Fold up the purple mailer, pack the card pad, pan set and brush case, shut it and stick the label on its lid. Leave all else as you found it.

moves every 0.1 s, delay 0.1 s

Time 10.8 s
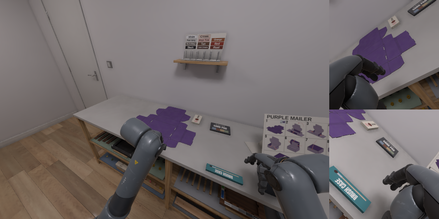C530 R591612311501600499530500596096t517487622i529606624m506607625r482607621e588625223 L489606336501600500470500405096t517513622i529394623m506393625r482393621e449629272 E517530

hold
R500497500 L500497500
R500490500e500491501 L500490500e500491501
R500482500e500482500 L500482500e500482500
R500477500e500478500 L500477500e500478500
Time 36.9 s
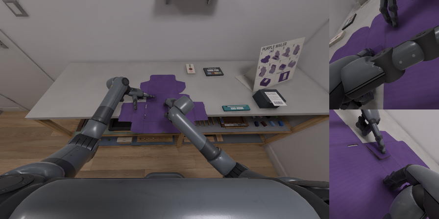C555 R508648348499600503464497593096t517487621i529606623m506607625r482607621e569620254 L457655372500600500408500461072t625495534i534353590m506460565r487463559e422606278 E500555

L492475498503499493500i499510512
Rt501503501 L485470493504498492500i499510510
L477472486504496492500i499504504
Rt501503501 L470475481503494492500i500497497
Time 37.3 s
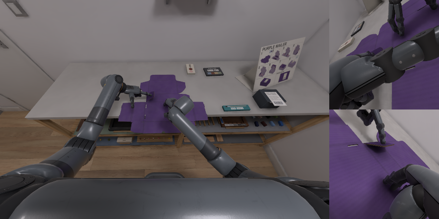C555 R508648348499600503464497593096t517487622i529606623m506607625r482607621e569620254 L454646371509600505409510460067t625495534i533363603m506460565r487463559e419607274 E500555

Rt501504501 L467479479503493492500i501493493e487510470
L478488486502495495500i501493493
Rt501504501
Rt501504501 L500500501
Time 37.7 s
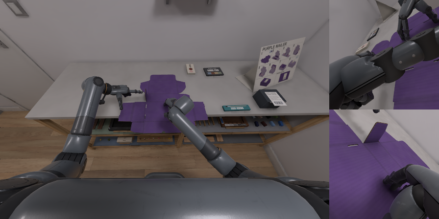C555 R508648349499600503464497593096t517488622i529606623m506608625r482607621e569620254 L442637363518598511415521453070t625495534i533358598m506460565r487463559e414611263 E500555

Rt501504501
Rt501505501m500499501
Rt501504500
hold
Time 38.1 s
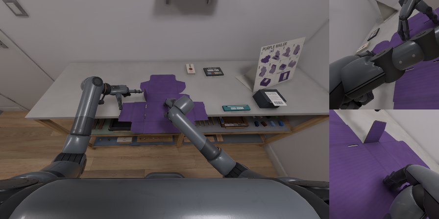C555 R508648348499600503464497593096t517489622i529606623m506608625r482607621e569620254 L442637363518598511415521453070t625495534i533357597m506460565r487463559e413611263 E500555

hold
Rm500498500
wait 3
Rt500502501
Rm500498500
hold
hold
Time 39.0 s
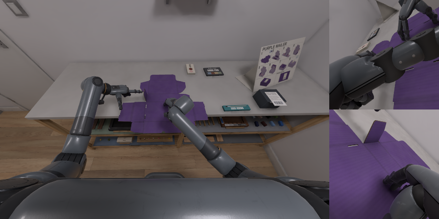C555 R508648348499600502464497593096t518490622i529606623m506607624r482607621e569620254 L442637363518598510414521453070t625495534i533357597m506460565r487463559e413611263 E500555

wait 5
Rt499502500
hold
hold
hold
hold
Rm500499501
hold
R501502500 L498501496
R501495500500499500500 L491503478499498501500
R499489501500496499500 L484504459499496502500
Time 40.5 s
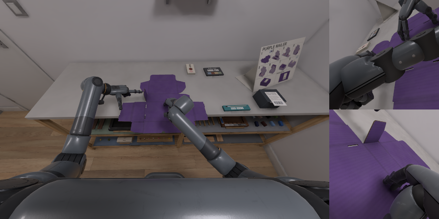C555 R508648348499600502464497593096t517490622i529606623m506607625r482607621e569620254 L442637362518598510414521453070t625496534i533357597m506460565r487463559e413611262 E500555

R495490503501489500500t500498501 L481504449499495502500
R493495505501483500500t500496500m500501499 L480503449498496502500
R493499507500480500500 L483505450498496502500e500504450
R493500508500479500500 L490507452498496501500
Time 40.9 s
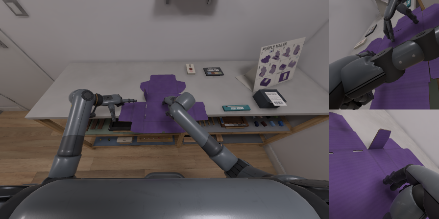C555 R506645350499600503447497585096t517489622i529606623m506607625r482607621e573617261 L433638340514599510418517446070t625496534i533357597m506460565r487463559e410615237 E500555

R492500507500480500500 L504510452498495501500
R492500506500480500500 L517512452499495501500
R492499506500480501500 L523514452499495501500
R493499507500480501500 L523514453499496501500
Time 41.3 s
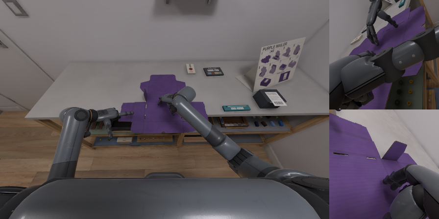C555 R503645352499600502426498567096t517488622i529606623m506607624r482607621e575614267 L435642321512599510421515440070t625496534i533357597m506460565r487463559e414615219 E500555

R492500507500480500500 L523514453499496501500e527488448
R492500507500480500500 L524514455498495501500
R492499507500480500500 L525518462499496500500
R492500507500480500500 L526523471499497500500
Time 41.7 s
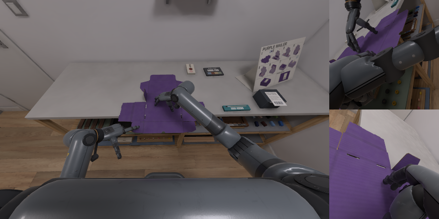C555 R499645356498600501408498538096t517488622i529606623m506607624r482607621e575606279 L446649299509599509426513433070t625496534i533357597m506460565r487463559e428608192 E500555

R493503506500483501500 L527529482499498500500
R495506504500488501500 L527533491500498500500
R498510502500494500500 L528534495500498500500e507499497
R499511500 L528531497500498500500e502501501
